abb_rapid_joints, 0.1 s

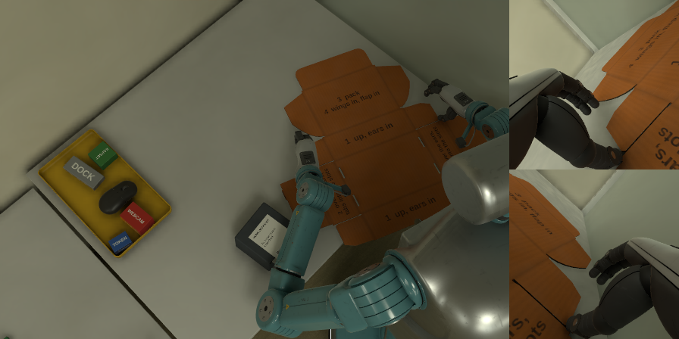R joints -4 13 7 128 13 -55 3, 474 -290 790, 37 1 -93, 93 1 37, 60, tips 17 9 125, 21 84 125, 4 84 125. L joints 26 32 -41 117 4 -54 36, 521 111 790, 35 -13 -93, -87 33 -37, 63, tips 16 -7 124, 21 -85 125, 4 -85 125. Torso joints 237. Base. Camera 11 535 2180, 36 -19 -92, -49 -87 -1
T_ROB_R: MoveAbsJ [-4.2,13.0,7.2,128.4,13.4,-54.9,2.7], vmax, fine, tool0;
T_ROB_R: g_MoveTo 60.4;
T_ROB_R: Set_thumb [16.6,9.1,124.8];
T_ROB_R: Set_index [21.1,84.5,125.4];
T_ROB_R: Set_middle [4.2,84.5,125.4];
T_ROB_L: MoveAbsJ [26.0,31.9,-41.1,117.4,4.0,-53.7,35.7], vmax, fine, tool0;
T_ROB_L: g_MoveTo 62.5;
T_ROB_L: Set_thumb [16.0,-7.1,124.2];
T_ROB_L: Set_index [21.0,-84.5,125.4];
T_ROB_L: Set_middle [4.2,-84.8,125.3];
Set_torso [237.0];
Set_base [0.0,0.0,0.0];

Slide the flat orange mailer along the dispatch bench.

T_ROB_R: MoveAbsJ [-3.2,13.8,7.8,130.7,13.8,-58.2,3.7], vmax, fine, tool0;
T_ROB_R: g_MoveTo 66.1;
T_ROB_R: Set_thumb [15.8,2.7,124.2];
T_ROB_R: Set_index [21.0,84.8,125.6];
T_ROB_R: Set_middle [4.2,84.2,125.3];
T_ROB_L: MoveAbsJ [27.4,32.2,-40.5,119.4,5.5,-56.1,35.4], vmax, fine, tool0;
T_ROB_L: g_MoveTo 63.6;
T_ROB_L: Set_thumb [19.3,-5.5,124.3];
T_ROB_L: Set_index [21.0,-84.9,125.6];
T_ROB_L: Set_middle [4.2,-84.1,125.3];
Set_base [-0.2,0.1,0.0];
